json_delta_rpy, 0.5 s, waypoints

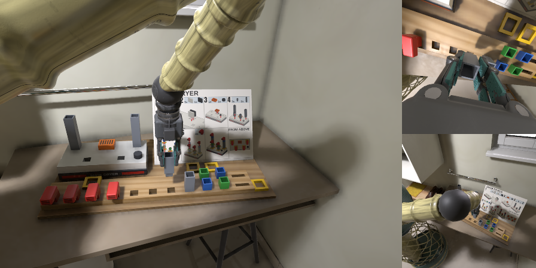R 654 -287 163, 1 0 -100, 48 -88 0, 31. Camera 71 -561 633, 83 24 -51, 32 -95 6

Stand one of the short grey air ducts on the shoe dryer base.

{"arm": {"position": {"x": 36.2, "y": 102.1, "z": 24.3}, "rotation": {"roll": -0.1, "pitch": 0.1, "yaw": 0.0}, "grip": 0.23}}
